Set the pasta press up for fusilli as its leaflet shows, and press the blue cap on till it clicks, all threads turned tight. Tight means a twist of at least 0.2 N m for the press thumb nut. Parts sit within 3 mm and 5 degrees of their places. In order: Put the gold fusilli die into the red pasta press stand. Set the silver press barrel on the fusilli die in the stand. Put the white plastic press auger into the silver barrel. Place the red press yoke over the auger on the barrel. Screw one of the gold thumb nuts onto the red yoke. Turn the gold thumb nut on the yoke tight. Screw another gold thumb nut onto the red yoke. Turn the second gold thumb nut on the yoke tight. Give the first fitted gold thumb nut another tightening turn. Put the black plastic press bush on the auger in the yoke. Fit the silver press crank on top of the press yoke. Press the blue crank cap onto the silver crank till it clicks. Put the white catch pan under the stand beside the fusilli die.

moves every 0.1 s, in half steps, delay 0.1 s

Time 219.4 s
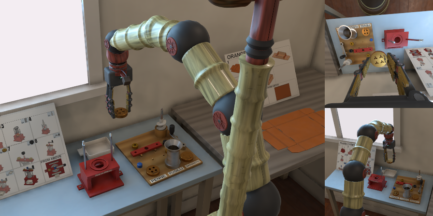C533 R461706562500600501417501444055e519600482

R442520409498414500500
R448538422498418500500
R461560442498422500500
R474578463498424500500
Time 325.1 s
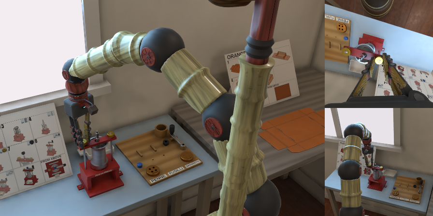C533 R433720532501600500419500441025e504601472

R500496502502620501500
R503496503502620501500
R503496503502620500500
R503496503502620500500
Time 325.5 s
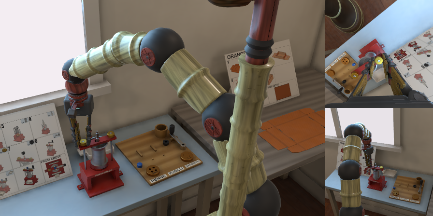C533 R433720532500600499403500524025e504601472

R503496503502618500500
R503496503502618500500
R503496503504620499500
R505496503504620499500
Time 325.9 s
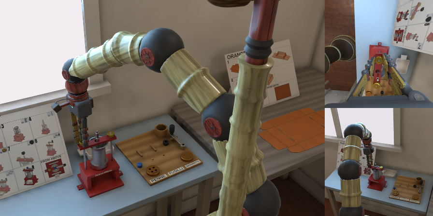C533 R432720532500600499447501585025e504601472

R505496503502620500500
R505496503502620500500
R504496501502594500500
R504496501502546500500
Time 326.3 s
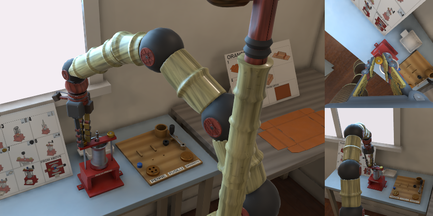C533 R432720532500600499535501594025e504601472

R504496501502512500500
hold
hold
R504496501502500500510
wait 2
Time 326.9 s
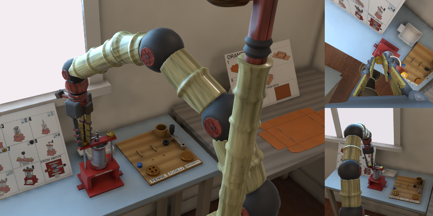C533 R432720532500600500541500591025e504601472

R504496501500498500500
hold
hold
R504496499500474500500
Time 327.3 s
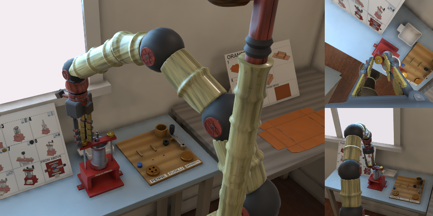C533 R433720533500600500540500592035e504601472

R504496499500428500500
R504496499500394500500
R502496500498382500500
R502496500498380500500
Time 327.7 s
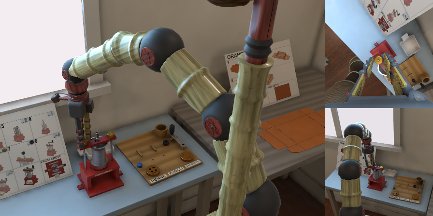C533 R433720533501600500486500599035e504601472

R504496501499380502500
R504496499499382502500
R504496499500382500500
R502496500500380500500
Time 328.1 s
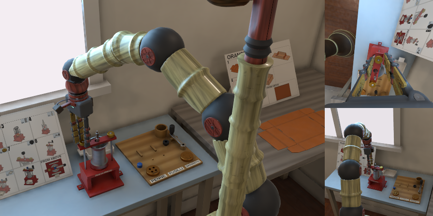C533 R433719533500600500421500561035e504601472

R502496500498380500500
R504496501498382500500
R504498501500382500500
R504496499500380500500
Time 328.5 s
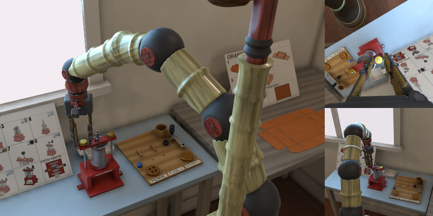C533 R433719533500600500405500468035e504601472

R504496499498380500500
R502496500498380500500
R502498500500382500500
R502496500500382502500
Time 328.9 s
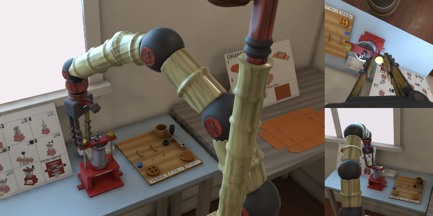C533 R432719533500600500464500407035e504601472

R504496499498380500500
R504496501498380500500
R504496501498382500500
R504496499500382502500
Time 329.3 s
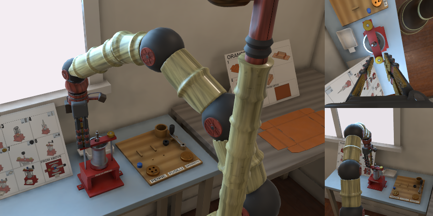C533 R433719533500600500539500408035e504601472

R504496499500380502500
R504496499500380500500
R502496500498382500500
R502496500498382500500
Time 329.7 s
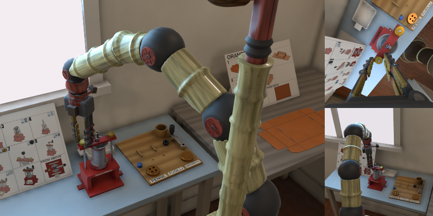C533 R433719533500600500596500471035e504601472

R502496500500380500500
R504496499500406502465
R504496499500454500500
R504496501500488500500
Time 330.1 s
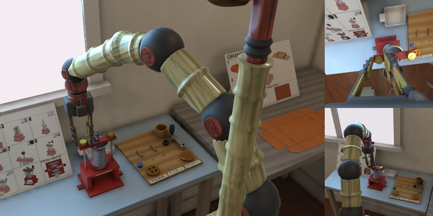C533 R433719533500600500585500552035e504601472

hold
hold
hold
hold
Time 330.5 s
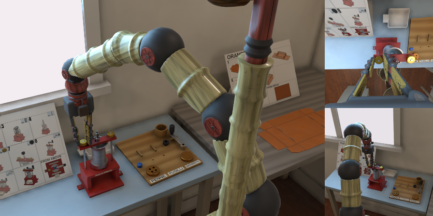C533 R432719533500600500585500553026e504601472

hold
R504496499500526500500
R504496499500574500500
R504496499500608500500
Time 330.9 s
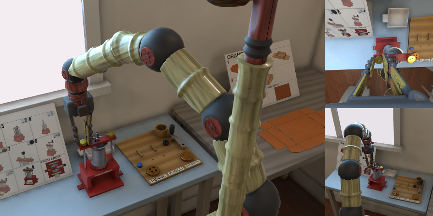C533 R432719533500600500588500548025e504601472

R504496499500618500500
R504496499502618500500
R502496500502618500500
R502496500500620500500
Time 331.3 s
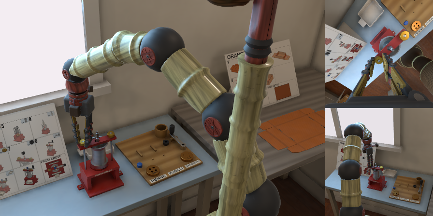C533 R433719533500600500595500468025e504601472

R502496500500620500500
R502496500500620500500
R500496500502620500500
R500498500502618500500
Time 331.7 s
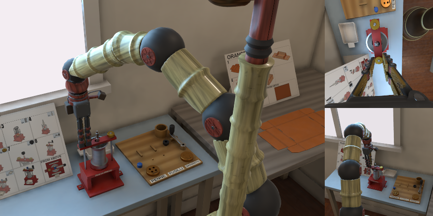C533 R433719533500600500536500407025e504601472

R500498500502618501500
R500498502502620501500
R500498502502620501500
R500496502502620501500
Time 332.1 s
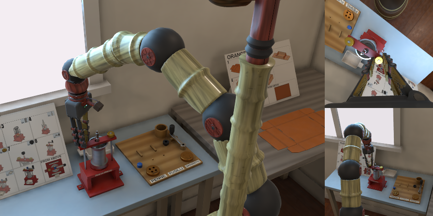C533 R433719532501600500451500413025e504601472

R500496502502620501500
R501496504502620500500
R501496504502618500500
R503496503502618500500
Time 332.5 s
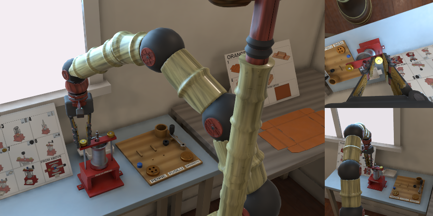C533 R433719532501600499400501492025e504602472

R503496503502620501500
R503496503504620499500
R503496503504620499500
R505496503502620500500
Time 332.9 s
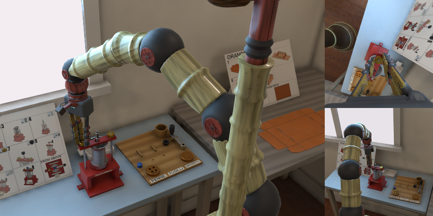C533 R432719532501600500430501571025e504602472

R505496503502620501500
R505496503502618500500
R504496501502618500500
R504496501502594500500
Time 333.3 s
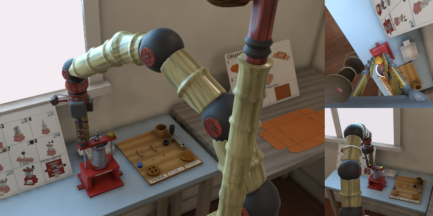C533 R432720532500600499510501600025e504601472

R504496501502548500500
hold
hold
R504496501502500500515
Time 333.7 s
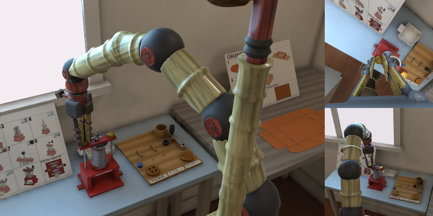C533 R432720533500600500541500591025e504601472

hold
hold
hold
hold
hold
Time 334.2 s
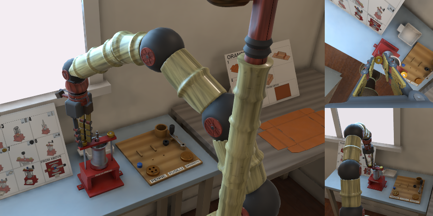C533 R433719533500600500541500591033e504601472

hold
hold
R504498499500492500500
R504498499500452500500
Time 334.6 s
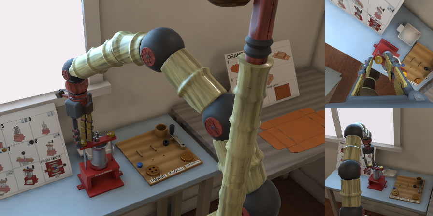C533 R432720533500600500539500592040e504601472

R504496499498410500500
R503496497498388500500
R503496497498384500500
R503496497500384500500
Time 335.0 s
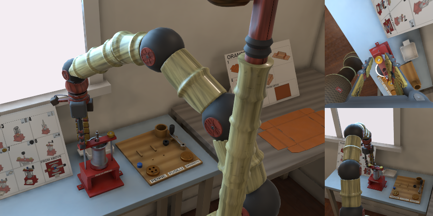C533 R433720532500600500467500594040e504601472

R502496500500384500500
R504496499498384500500
R504496499498384500500
R504496499498384500500
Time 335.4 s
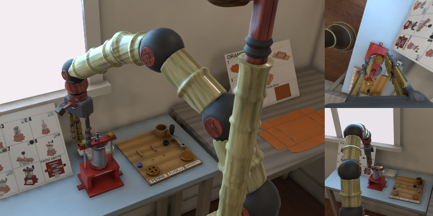C533 R433719532500600500407500537040e504601472

R503498497498384500500
R501498498500384502500
R502496500500384502500
R504496499500384500500
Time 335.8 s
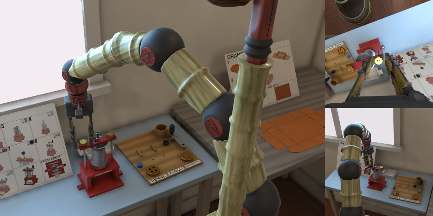C533 R432720532500600500411500454040e504601471

R504496499498384500500
R503496497498384500500
R504496499500384500500
R503496497500384500500
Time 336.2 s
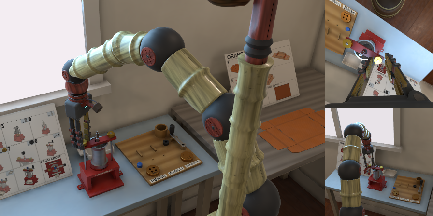C533 R433720532500600500476500403040e504601471

R501496498500384500500
R501496498498384500500
R504498499498384500500
R504498499498384500500
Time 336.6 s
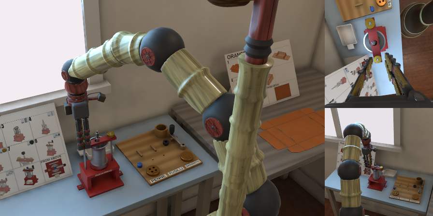C533 R432719531500600500548500412040e504601471

R504496499500384502500
R501496498500386502500
R503496497500392500460
R504496499500432500500
